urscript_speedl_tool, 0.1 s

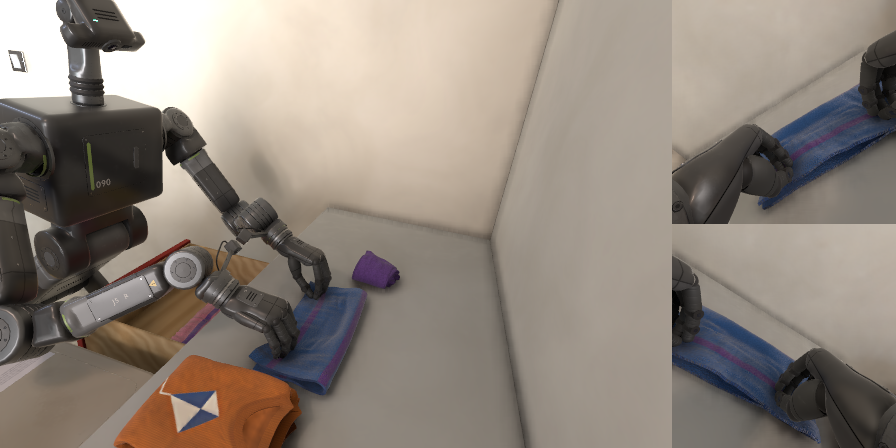R -55 484 542, 37 93 3, 89 -35 -28, 0, tips 16 43 123, 21 56 125, 4 56 125, -13 53 122, -28 54 109. L -9 484 705, 28 93 -25, -89 35 28, 0, tips 16 -43 123, 21 -56 125, 4 -56 125, -12 -54 122, -27 -53 109. Base. Camera 1304, 4 40 92, 100 -9 0

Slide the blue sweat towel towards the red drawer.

speedl(in_tool([0.005, 0.023, -0.052, 0.21, 0.05, 0.00]), a=5) # right
rq_move(228) # right
set_thumb([-0.004, -0.026, -0.003]) # right
set_index([0.000, 0.019, 0.000]) # right
set_middle([0.003, 0.016, -0.001]) # right
set_ring([0.000, 0.027, 0.001]) # right
set_little([0.000, 0.027, 0.000]) # right
speedl(in_tool([0.008, -0.040, -0.046, -0.16, 0.08, -0.03]), a=5) # left
rq_move(229) # left
set_thumb([-0.002, 0.025, -0.003]) # left
set_index([0.000, -0.020, -0.003]) # left
set_middle([0.000, -0.019, -0.004]) # left
set_ring([0.000, -0.027, -0.004]) # left
set_little([0.002, -0.019, 0.000]) # left
set_base([0.000, 0.000, 0.00])
